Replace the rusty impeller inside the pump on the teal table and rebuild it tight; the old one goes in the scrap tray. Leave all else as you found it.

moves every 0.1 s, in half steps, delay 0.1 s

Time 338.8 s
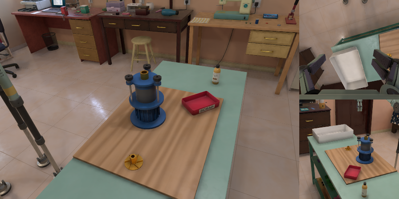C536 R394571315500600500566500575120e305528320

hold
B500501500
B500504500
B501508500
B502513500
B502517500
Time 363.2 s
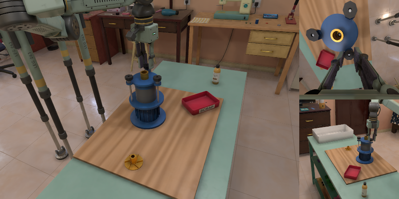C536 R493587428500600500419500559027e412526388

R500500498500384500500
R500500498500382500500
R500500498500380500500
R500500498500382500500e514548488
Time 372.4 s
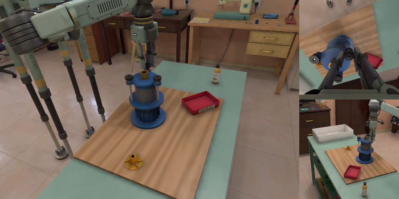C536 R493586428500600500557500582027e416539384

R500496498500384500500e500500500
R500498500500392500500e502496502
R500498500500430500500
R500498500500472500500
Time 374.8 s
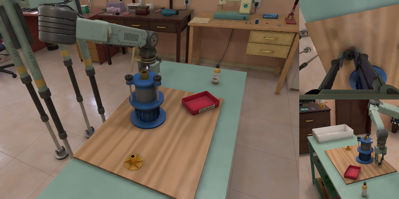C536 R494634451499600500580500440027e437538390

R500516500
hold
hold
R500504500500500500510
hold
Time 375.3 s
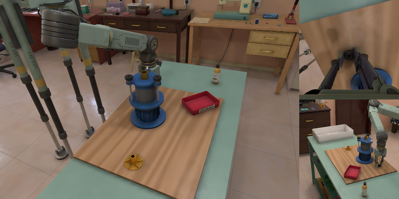C536 R494637451500600500579500439027e438540390

R500504500
hold
R500494500
R500482500
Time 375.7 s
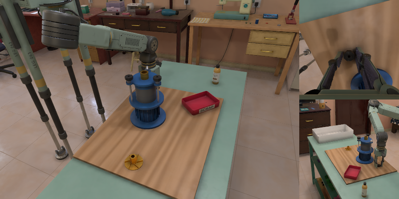C536 R494637451500600500579500439037e438540390

R500462500500508500500
R500436500500524500500
R500412500500548500500e472466499
R498394498500574500500e466474496
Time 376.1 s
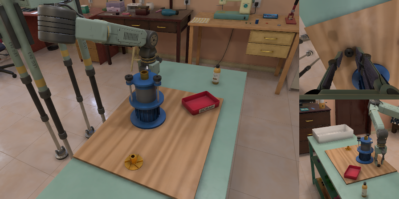C536 R494627451500600500571500430037e434534390

R499382496500592500500e465486492
R497384491500602500500e467490492
R494390485500606502500e468488495
R491398478502606502500e468488497
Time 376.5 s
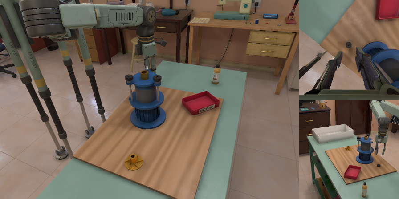C536 R494604450501600500513500401037e427531389

R488404472500606500500e464484498
R484408461500606500500e460490495
R480418448500604502500e447476499
R476432435502604502500e437478500
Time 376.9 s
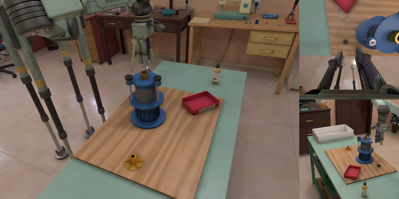C536 R491586444501600500450500414037e421529388

R472450422500600500500e432492497
R466468409500598500500e419496497
R460484398500598502500e412486506
R458496396500590502500e413484512
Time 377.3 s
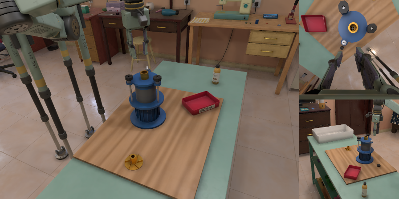C536 R485574426501600500402501478037e401525388

R464506409500574502500e429490511
R474514435500550500500
R486524461498530500500
R493536483
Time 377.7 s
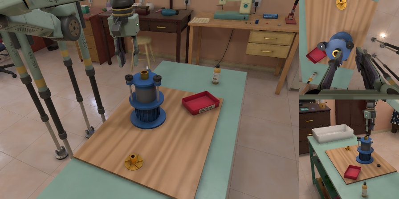C536 R478576409501600501403500525037e390524389

R499534496
hold
hold
hold
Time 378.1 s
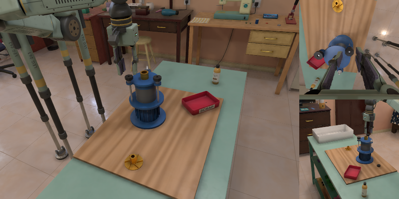C536 R478581408500600500404500528037e389526389

hold
R500516500
R500530502
R500534502
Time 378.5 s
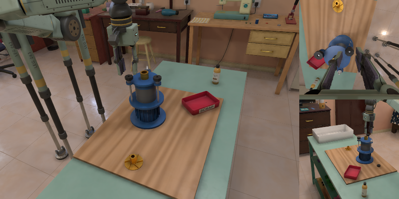C536 R478582408500600500404500528037e389526389

R500524500500500500463
R498512500
hold
hold
